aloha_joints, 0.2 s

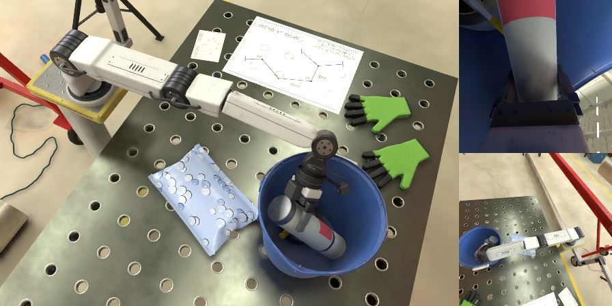R joints -1 80 16 136 -86 -36, 772 -121 194, 0 -69 -72, 65 -55 53, 63. Camera 746 -430 995, -20 44 -88, 90 43 1
[-0.014, 1.390, 0.286, 2.376, -1.501, -0.620, 0.92]

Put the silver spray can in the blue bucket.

[-0.015, 1.410, 0.284, 2.380, -1.493, -0.587, 0.77]
